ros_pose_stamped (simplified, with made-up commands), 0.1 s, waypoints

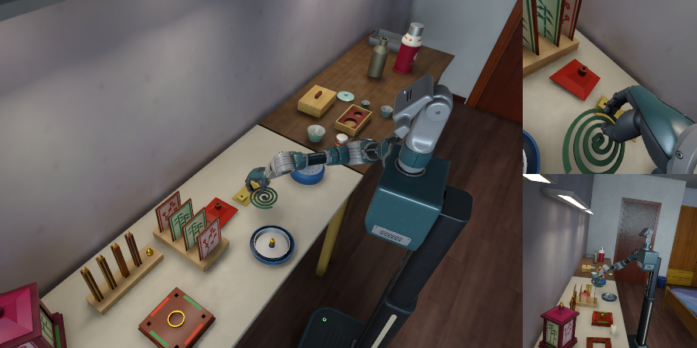R 556 -118 109, -1 4 -100, 100 -8 -2, 20, tips 15 31 124, 23 62 124, 6 70 126, -10 43 56, -22 42 51. Base. Camera 108 844 1270, 29 -65 -71, -89 -44 4
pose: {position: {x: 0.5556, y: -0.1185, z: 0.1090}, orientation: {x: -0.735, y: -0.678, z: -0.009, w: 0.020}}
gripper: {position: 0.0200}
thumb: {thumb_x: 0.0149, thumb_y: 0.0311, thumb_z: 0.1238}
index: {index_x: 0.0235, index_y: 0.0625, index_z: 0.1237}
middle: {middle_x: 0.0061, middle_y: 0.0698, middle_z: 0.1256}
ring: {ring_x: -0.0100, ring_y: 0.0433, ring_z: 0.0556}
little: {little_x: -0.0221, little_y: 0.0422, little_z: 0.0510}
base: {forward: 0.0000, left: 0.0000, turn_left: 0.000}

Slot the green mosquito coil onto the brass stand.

pose: {position: {x: 0.5144, y: -0.0520, z: 0.1078}, orientation: {x: -0.713, y: -0.701, z: -0.009, w: 0.021}}
gripper: {position: 0.0054}
thumb: {thumb_x: 0.0155, thumb_y: 0.0395, thumb_z: 0.1214}
index: {index_x: 0.0235, index_y: 0.0623, index_z: 0.1236}
middle: {middle_x: 0.0059, middle_y: 0.0633, middle_z: 0.1235}
ring: {ring_x: -0.0101, ring_y: 0.0436, ring_z: 0.0554}
little: {little_x: -0.0217, little_y: 0.0422, little_z: 0.0511}
base: {forward: 0.0000, left: -0.0001, turn_left: 0.000}
